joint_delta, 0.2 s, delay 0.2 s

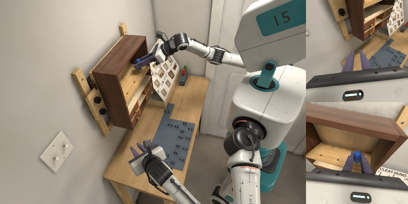R joints 84 3 -51 84 38 -79 37, 644 91 473, 77 41 -48, 46 -89 -2, 25. L joints 107 120 -98 130 100 -44 -15, 416 408 309, 79 -30 -53, -36 -93 0, 22. Torso joints 398. Base. Camera 13 678 1040, 49 -51 -70, -79 -60 -11

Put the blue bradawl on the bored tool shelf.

R482505494512491507506475 L500500500500500500500500 B500500500
